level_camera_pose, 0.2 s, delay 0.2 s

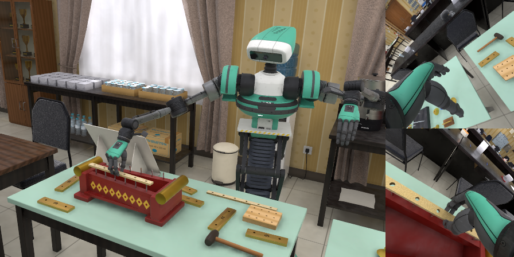R -306 681 1458, 3 100 0, -52 1 -86, 19, tips 14 29 124, 23 63 126, 6 63 125, -10 43 56, -22 42 50. L 621 453 1368, 0 100 1, 43 -1 90, 96, tips 15 12 123, 21 -106 124, 4 -106 125, -13 -107 122, -28 -104 102. Base. Camera 867, 1 30 95, 100 -4 0
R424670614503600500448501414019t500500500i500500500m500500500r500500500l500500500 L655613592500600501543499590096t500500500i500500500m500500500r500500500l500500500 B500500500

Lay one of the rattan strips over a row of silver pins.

R424671615504600500448502414004t501517495i499491497m500491497r500499500l501500500
